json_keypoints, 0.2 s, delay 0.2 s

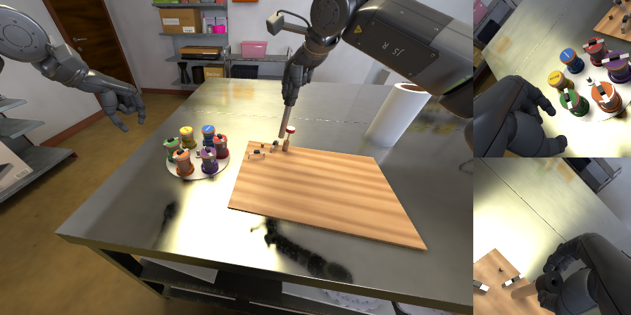R 650 -153 235, 0 0 -100, 100 2 0, 23, tips 15 28 124, 23 65 125, 6 67 126, -10 41 57, -22 41 52. L 565 275 198, -1 0 -100, -87 49 1, 17, tips 14 -24 125, 15 -70 125, 6 -43 74, -10 -41 66, -21 -39 60. Base. Head 0 30. Camera 174 0 414, 76 0 -65, 0 -100 0
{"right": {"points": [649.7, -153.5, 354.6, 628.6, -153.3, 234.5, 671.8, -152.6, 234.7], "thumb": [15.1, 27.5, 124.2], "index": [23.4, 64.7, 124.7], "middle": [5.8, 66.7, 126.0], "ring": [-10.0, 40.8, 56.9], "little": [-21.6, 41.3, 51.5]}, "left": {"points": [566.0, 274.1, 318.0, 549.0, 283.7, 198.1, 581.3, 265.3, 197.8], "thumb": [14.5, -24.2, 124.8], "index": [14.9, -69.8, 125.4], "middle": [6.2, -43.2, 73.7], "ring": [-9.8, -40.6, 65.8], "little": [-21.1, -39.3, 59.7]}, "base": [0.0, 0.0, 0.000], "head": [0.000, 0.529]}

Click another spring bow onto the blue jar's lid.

{"right": {"points": [590.3, -213.7, 396.6, 575.7, -213.5, 276.6, 604.3, -213.4, 276.5], "thumb": [15.6, 46.4, 118.3], "index": [22.7, 58.7, 122.9], "middle": [5.5, 55.0, 121.7], "ring": [-10.1, 42.9, 55.8], "little": [-21.2, 41.2, 51.5]}, "left": {"points": [566.2, 274.6, 317.8, 549.1, 284.2, 197.9, 581.5, 265.8, 197.6], "thumb": [14.6, -24.3, 124.8], "index": [14.7, -69.3, 125.3], "middle": [6.0, -43.4, 73.7], "ring": [-9.8, -40.4, 65.2], "little": [-21.6, -39.1, 59.7]}, "head": [0.001, 0.528]}
